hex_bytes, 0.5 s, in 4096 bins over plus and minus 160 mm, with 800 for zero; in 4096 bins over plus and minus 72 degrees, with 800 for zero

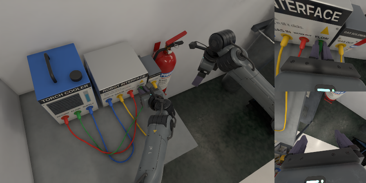R 324 623 470, -3 100 -1, 46 2 89, 94. L 67 713 435, -37 54 75, 89 0 45, 14. Base. Camera 774, 5 86 51, 100 -6 0

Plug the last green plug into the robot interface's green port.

8008008008008008000007FC8028057FE7F98039D67FB800801
